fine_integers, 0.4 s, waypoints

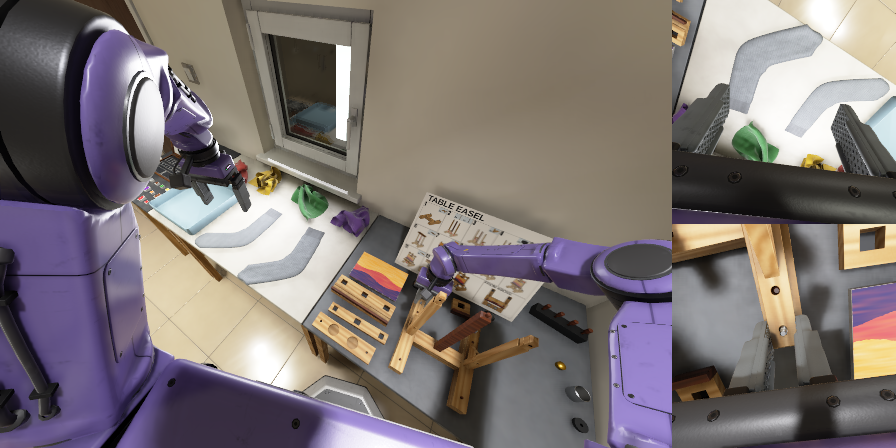R 464 -192 61, -21 7 -98, 31 95 0, 23. L 446 370 405, 0 0 -100, 0 100 0, 94. Base. Camera 125 18 787, 63 15 -77, 23 -97 0
46381,-19165,6086,-4565,-28903,-497,2277,44644,37005,40461,1,31414,-1,9400,0,0,0

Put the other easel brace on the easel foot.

46381,-19165,5686,-4440,-29047,-466,0,44577,37020,40525,1,31414,1,9400,-18,0,7
